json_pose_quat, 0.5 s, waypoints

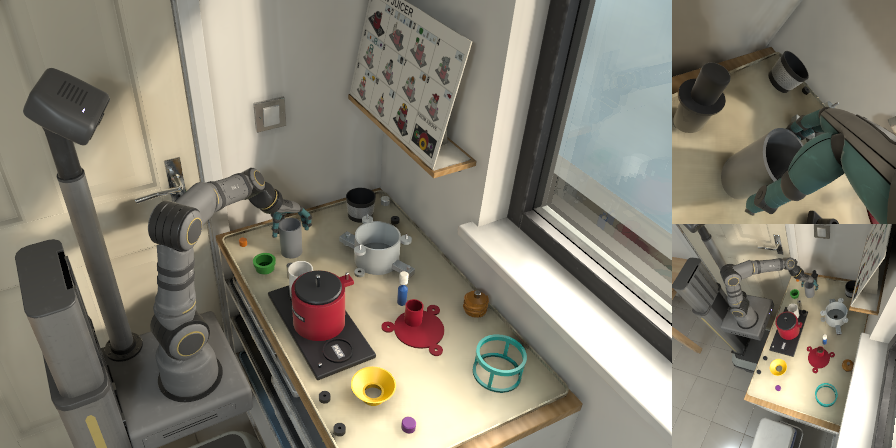R 425 238 84, 0 0 -100, 100 -1 0, 75, tips 13 -5 105, 17 83 105, 3 83 105. Base. Camera -72 -1032 1177, 35 70 -62, 89 -45 0
{"arm": {"position": [0.425, 0.238, 0.084], "rotation": [0.000, -0.709, -0.705, 0.002], "gripper": 0.075, "thumb": [0.013, -0.005, 0.105], "index": [0.017, 0.083, 0.105], "middle": [0.003, 0.083, 0.105]}, "base": [0.000, 0.000, 0.000]}

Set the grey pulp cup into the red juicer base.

{"arm": {"position": [0.425, 0.238, 0.082], "rotation": [0.001, -0.709, -0.705, 0.001], "gripper": 0.050, "thumb": [0.012, 0.008, 0.105], "index": [0.018, 0.069, 0.105], "middle": [0.003, 0.069, 0.105]}}
